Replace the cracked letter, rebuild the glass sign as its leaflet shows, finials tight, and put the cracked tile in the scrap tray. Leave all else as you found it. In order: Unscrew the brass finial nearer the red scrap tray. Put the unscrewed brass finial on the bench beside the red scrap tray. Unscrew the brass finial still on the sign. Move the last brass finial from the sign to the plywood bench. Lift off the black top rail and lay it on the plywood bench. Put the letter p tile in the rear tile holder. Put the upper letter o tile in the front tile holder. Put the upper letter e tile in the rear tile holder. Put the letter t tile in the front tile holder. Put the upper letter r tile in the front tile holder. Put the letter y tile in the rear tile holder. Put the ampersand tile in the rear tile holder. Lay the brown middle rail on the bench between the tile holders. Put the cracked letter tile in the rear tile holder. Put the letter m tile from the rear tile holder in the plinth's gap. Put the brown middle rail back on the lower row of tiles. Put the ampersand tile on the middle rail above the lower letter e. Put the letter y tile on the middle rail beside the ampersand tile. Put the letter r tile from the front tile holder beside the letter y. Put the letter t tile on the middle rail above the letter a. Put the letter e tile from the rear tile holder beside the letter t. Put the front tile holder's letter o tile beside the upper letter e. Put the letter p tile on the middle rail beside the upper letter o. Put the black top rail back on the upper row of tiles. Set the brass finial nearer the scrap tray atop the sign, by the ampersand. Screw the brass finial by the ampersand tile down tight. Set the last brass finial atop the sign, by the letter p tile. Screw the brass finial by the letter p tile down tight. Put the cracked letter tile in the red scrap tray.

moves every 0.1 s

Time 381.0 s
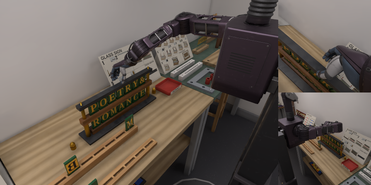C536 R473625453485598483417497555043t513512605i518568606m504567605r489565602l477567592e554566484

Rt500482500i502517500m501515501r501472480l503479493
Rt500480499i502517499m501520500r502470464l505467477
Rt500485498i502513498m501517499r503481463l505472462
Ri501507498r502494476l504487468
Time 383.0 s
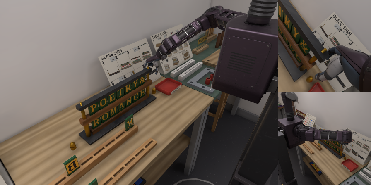C536 R517642502499600498408499540055t513505605i520573605m505573605r492534556l482533550e597564504

R519554519502498498500
R513552512502499499500
R507545506
R503533502501499500500
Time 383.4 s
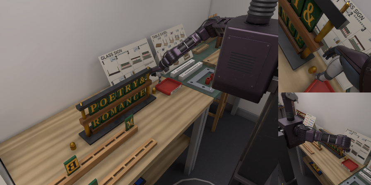C536 R522662507500600500407500538056t513505605i520573605m505573605r492534556l482533550e597576502

R501524499
R500512499
hold
hold
hold
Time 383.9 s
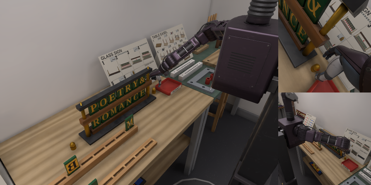C536 R522667507500600500407500537056t513505605i520573605m505573605r492534556l482533550e596580501

R500505497t500505500i500495500m500495500
R500511496501501500500
R500517497t500505500i500495500m500495500
R500520498t500504500i500495500m500495500
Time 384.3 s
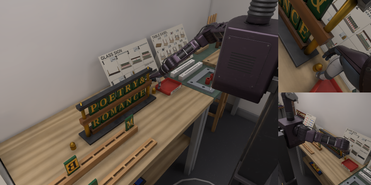C536 R522671507500600501408500538047t513509605i520569605m505569605r492534556l482533550e595584500

R500522498t500504500i500495500m500495500
R500521499t500504500i500495500m500495500
R500514499t500504500i500495500m500495500
Rt500504500i500495500m500495500
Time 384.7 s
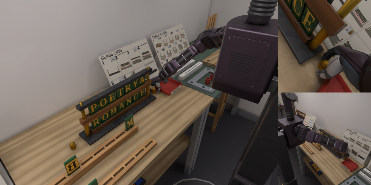C536 R522679507500600501408500538036t513514605i520563605m505563605r492534556l482533550e593590497

Rt500504500i500495500m500495500
R500499499500500500500t500504500i500495500m500495500
Rt500505500i500495500m500495500
Rt500505500i500495500m500495500
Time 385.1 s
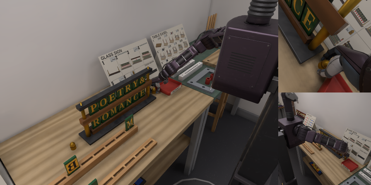C536 R522679507500600500408500538026t513518605i520556605m505557605r492534556l482533550e593590497

Rt500505500i500495500m500500499
Rt500505500i500495500m500502500
Rt499500500i500495500
Rt500506498i499498499m500496499l500500499
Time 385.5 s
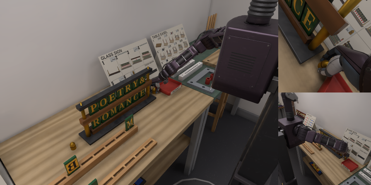C536 R522679507500600500408500538021t513521605i520553606m505557605r492534556l482533550e593590497

R500500499t501512497i499495498m500493498r500500498l500500498
Rt502518495i499494497m500491497l501500498
Ri499493497r500500497l501500498
Rt502515496
hold
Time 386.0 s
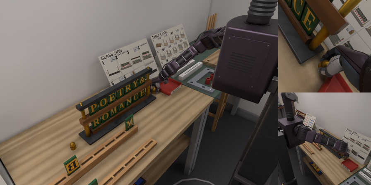C536 R522679507500600501408500538018t513523604i520552605m505555605r492533553l483533547e593590497

hold
hold
Rt502515495
hold
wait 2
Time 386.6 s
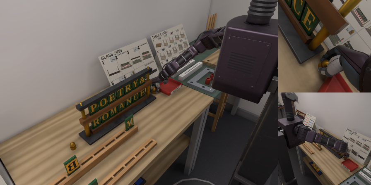C536 R522679507500600501408500538018t513523604i520552605m505555605r492533553l483533547e593590497

hold
hold
R500491499e500491504
R501481498
R502470499500498500500
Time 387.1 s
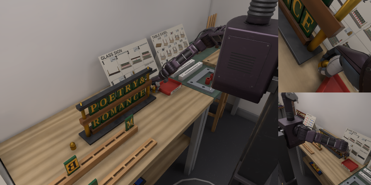C536 R522676507500600501408500538018t513523604i520552605m505555605r492533552l483533547e594587498

R506463499500496500500
R512454499500493500500
R519449497500491500500
R527448497500488500500
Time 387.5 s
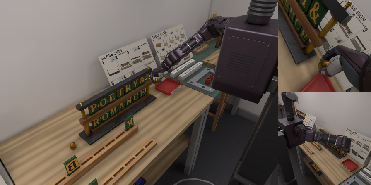C536 R527659507500600501405499530018t513523604i520552605m505555605r492533552l483533547e602573503

R533451497500485499500e538456505
R537452497499482499500
R538453496499480499500
R533454496500481500500e544475492
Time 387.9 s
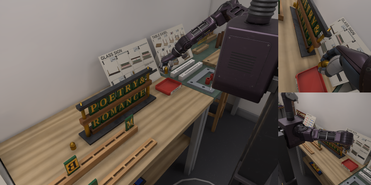C536 R541640506500600501400500506018t514523604i520552605m505555605r492533552l483533547e616554504

R523457494500483500500e551501489
R507463489499484500500e530509493
R489467488499484500500e504503499
R468475487500480499500e474501507
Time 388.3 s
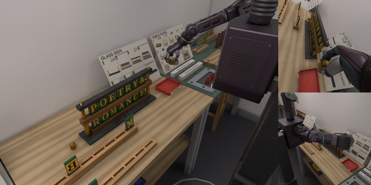C536 R545624503499600501401499484018t514523604i520552605m505555605r492533552l483533547e628554502

R453482486500475499500e455499510
R445488484500473500500e442499509
R444491484500475501500
R450495485500480501500
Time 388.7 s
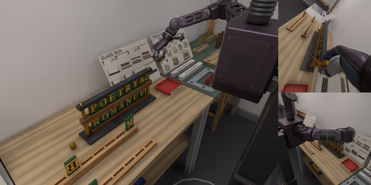C536 R525619498500600501413500451018t514523604i520552605m505555605r492533552l483533547e607554505

R460500488500485500500
R473505491500491500500
R485508494500495501500
R494506497
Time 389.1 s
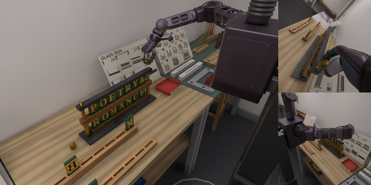C536 R512621494500600500422500438018t514523604i520552605m505555605r492533552l483533547e592558503

hold
hold
hold
R501502498501501500500
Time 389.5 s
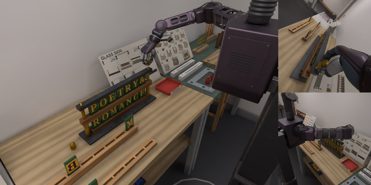C536 R512621494499600500422499437018t514523604i520552605m505555605r492533552l483533547e592559503

R501504498
R501503498501500500500
hold
hold
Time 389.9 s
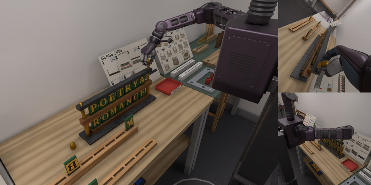C536 R512623494499600501422500438018t514523604i520552605m505555605r492533552l483533547e592559503

R500499498
hold
R500500498
R500501498
R500502498
R500504498500499500500
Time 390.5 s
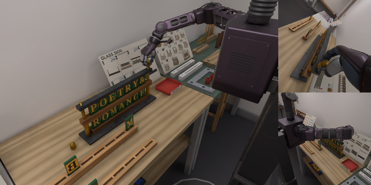C536 R512623494499600501422500438018t514523604i520552605m505555605r492533552l483533547e592559503

R500506498
R500507499
R501506499
hold
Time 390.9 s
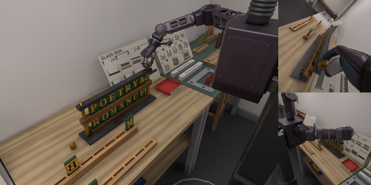C536 R512626494499600501422500437018t514523604i520552605m505555605r492533552l483533547e591561503

hold
R499499499500513499500e504490501
R499499499499526499500
R500499499499533499500
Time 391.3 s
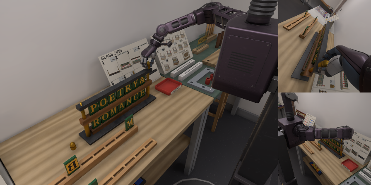C536 R512626494500600501413501451018t514523604i520552605m506555605r492533552l483533547e592558504

R500499499500533499500
R500499499500531500500e496473497
R500499498500529500500e501490499
R500499499500521500500
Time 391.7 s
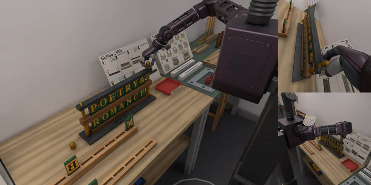C536 R512626494501600500400501492018t513524604i520552605m506556605r492533552l483533547e592549503

hold
R500499499500503500500
hold
hold
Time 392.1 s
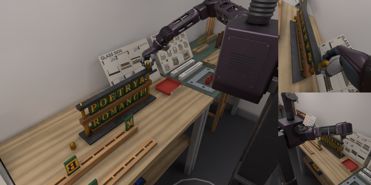C536 R512626494501600500400501502018t513523604i520552605m506556605r492533552l483533547e593550503

Rt501509497i499495498m500495498
Rt500502500i500499500m500499500
Rt500498500i500502500m500502500
Rt500497500i500504500m500504500
Rt500494500i500508500m500507500
Rt500493500i500510500m500507500r500500502l500500501
Rt499495500i500507500m500504500
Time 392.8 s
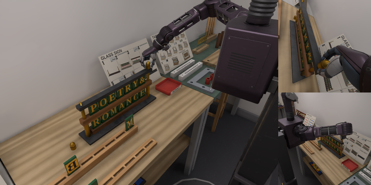C536 R512626494501600500400501502031t513517604i520560605m506562605r492533553l483533548e593550503

hold
R500500498500496499500r500500501l500500502
R500498499501486495500e494499499
R499497499502477491500e494510500
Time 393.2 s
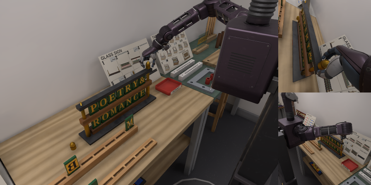C536 R512626494504600501400504494036t513515604i520564605m506564605r492533555l482533550e592550503

R499496498502471489500r500500501
R499496498504464487500
R498494496507456485500
R498494494511450484500
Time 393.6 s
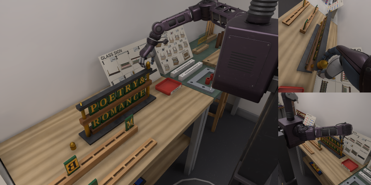C536 R512624494519597513417523449036t512515604i520564605m506564605r492533556l482533550e584555501

R499494494514448486500
R501495495512448491500e474495489
R503497497506448496500e483496492
R504499499502448499500e491498495
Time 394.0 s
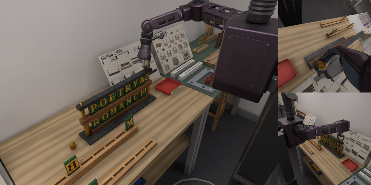C536 R512622493511591539475541412036t512515604i520564605m506564605r492533556l482533550e573554497

R504500499501449500500e491494495
R503499499500448500500e492488494
R502499499500448500500e492488494
R501499499500463500500
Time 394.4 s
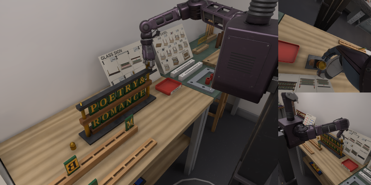C536 R512622494482591537540541418036t512515604i520564605m506564605r492533556l482533550e569550495

R501499499500483500500
hold
hold
hold
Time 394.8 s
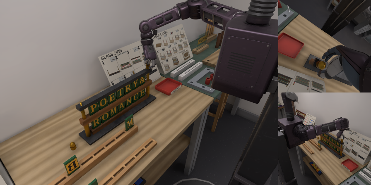C536 R512622494477591533552541425036t512515604i520564605m506564605r492533556l482533550e569550495

Rt500505500i500496500m500495500
hold
Ri500496500
Rt500503500i500496500m500495500
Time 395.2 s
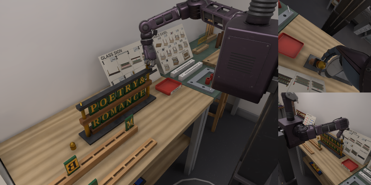C536 R512622494477591534551541425027t513519604i520559605m506559605r492533556l482533550e569550495

Rt500503500m500495500
Rt500503500i500496500m500495500
Rt500499500i500497500m499500500
Ri500496501
R500500499500507500500
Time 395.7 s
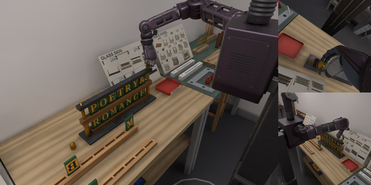C536 R512622494477591534551541425024t512519604i520555605m505557605r492533556l482533550e569550495

R498500498501527500500t500499500i500495500e500498500
R497500498501546500500i499493499
R496500498500556500500i499493499e504494501
R495500499500558500500i499494500e505493501
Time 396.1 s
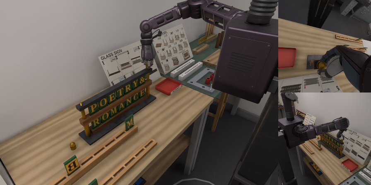C536 R512622493498591541505541409022t512518604i520550606m505557605r492533556l482533550e570549495

R495500500500557500500t501507499i499497499m500497499e504492501
R495500501500557501500t501515497i498494497m500493498r500500498l500500498e509496504
R496500503501557501500t502522493i497491495m500489496e511498505
R497500503500557500500i497489495r500500497e511500505
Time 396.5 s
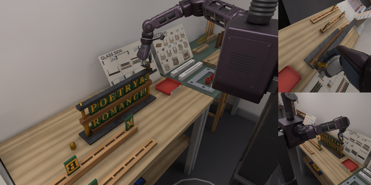C536 R512622493528591530438541433018t513522604i520550605m505557605r492533554l482533549e572547496

R498500504500557500500t501519494l501500498e509499504
R499500504501557500500t501518494i498487495m500488495r500500498e509500504
R500500505501557500500r500500498l501500498e508498503
R502501505501558500500r500500498l500500498e505498502
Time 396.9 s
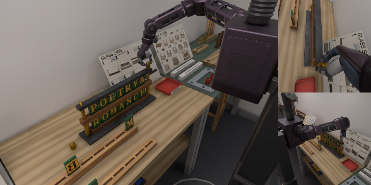C536 R511622493541591500409541498017t513523604i521550605m505557605r492533552l483533547e576547497

R503501504500558500500e503497501
R505500503500557499500i497489495r499500498l500500498e502500501
R506500502500557499500
R507501502501557499500
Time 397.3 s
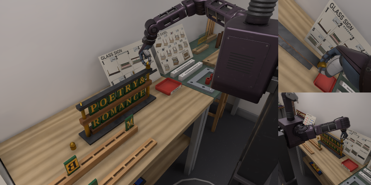C536 R511622494528591470436541565017t513524604i521550605m505557605r492533549l482533545e577546498

R507501500501558499500r500501499l500501499
R508501499500558498500
R508501498499557498500e490497495
R508501496499558499500t500516495r500501499l500501499e488496494
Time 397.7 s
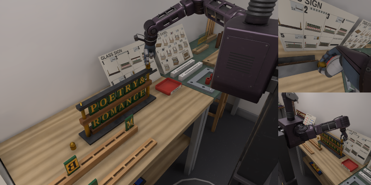C536 R511622495497591459503541591017t514524604i521550605m505557605r492534549l482534544e574544496

R508501495500557499500e488494493
R507501493500558498500e487498493
R506501492499558498500e488501494
R505501492499550499500i497488496r500501499e491501495
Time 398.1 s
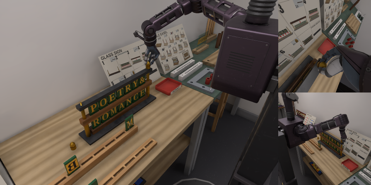C536 R512622496469591473568541561018t514523604i520550605m505557605r492535548l482535543e570543494

R504500492499531499500
R502500493t499518494i498489496
hold
hold
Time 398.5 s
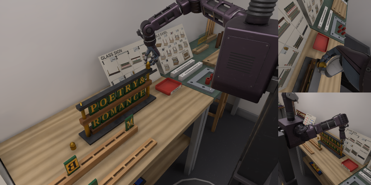C536 R512622496463591483582541539018t514523604i521550605m505556605r492535547l482535543e569542493

Rt498512497i498493498m499493498
Rt499503500i499499500m500498500
Rt500498500i500502500m500501500
Rt500496500i500504500m500504500
Rt499494500i500509500m500507500r500500501l500500501
Rt499492500i499513499m500510500r500500503l500500502
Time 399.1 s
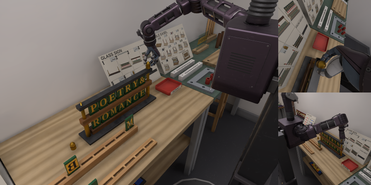C536 R512622494463591482582541540029t514518604i521557606m506561605r492535547l482535543e568542493

Rt499496500i498513499m500504500r500499503l500499503
Rt499498500i498509499r500499505l501498505
R500500499500493500500i499501500l500499503
R499500500500473500500i500497500r500500503l500500502
